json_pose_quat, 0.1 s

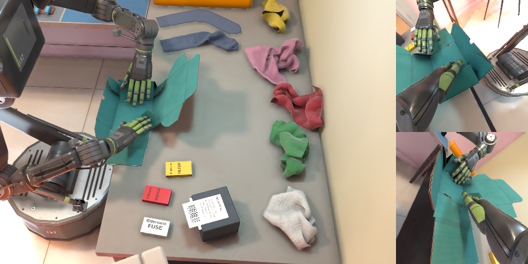R 433 -174 757, 32 19 -93, 31 90 29, 27, tips 55 104 74, 27 141 100, 4 152 103, -18 145 98, -40 123 85. L 400 111 775, -20 22 -96, 2 97 22, 30, tips 56 -104 75, 27 -144 97, 5 -155 100, -18 -145 97, -40 -122 86. Base. Camera 698 -933 1853, -3 61 -79, 100 6 0
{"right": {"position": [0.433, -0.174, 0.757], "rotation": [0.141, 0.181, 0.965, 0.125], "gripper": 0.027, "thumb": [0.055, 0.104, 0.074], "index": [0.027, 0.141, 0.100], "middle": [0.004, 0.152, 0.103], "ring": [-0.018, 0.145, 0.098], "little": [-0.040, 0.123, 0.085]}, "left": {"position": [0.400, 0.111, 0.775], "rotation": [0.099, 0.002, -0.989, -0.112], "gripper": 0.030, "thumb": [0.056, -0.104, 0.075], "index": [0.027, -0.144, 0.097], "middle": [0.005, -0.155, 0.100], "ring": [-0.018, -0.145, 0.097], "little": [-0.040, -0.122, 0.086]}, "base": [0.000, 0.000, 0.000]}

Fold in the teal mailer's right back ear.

{"right": {"position": [0.434, -0.157, 0.751], "rotation": [0.190, 0.232, 0.948, 0.110], "index": [0.027, 0.144, 0.096], "middle": [0.005, 0.154, 0.101], "little": [-0.040, 0.122, 0.086]}, "left": {"position": [0.396, 0.119, 0.758], "rotation": [0.122, 0.015, -0.978, -0.166], "gripper": 0.016, "thumb": [0.055, -0.104, 0.074], "middle": [-0.004, -0.140, 0.114], "ring": [-0.019, -0.143, 0.100], "little": [-0.039, -0.114, 0.094]}}
